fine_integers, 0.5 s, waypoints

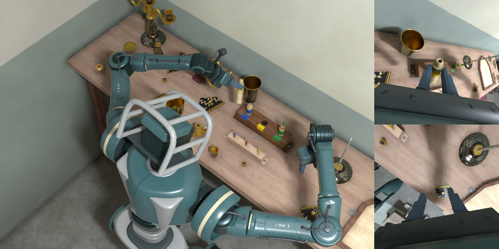R 432 -309 1082, 0 0 -100, 83 -56 0, 49. L 546 111 1092, 54 -51 -67, -29 -86 42, 22. Base. Camera -473 -605 2559, 41 41 -81, 68 -73 -2
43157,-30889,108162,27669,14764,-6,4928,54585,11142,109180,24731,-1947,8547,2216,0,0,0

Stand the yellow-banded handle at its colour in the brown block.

43159,-30896,108179,27672,14765,10,4928,56041,-924,102765,24079,-7082,13921,44,0,-16,-1
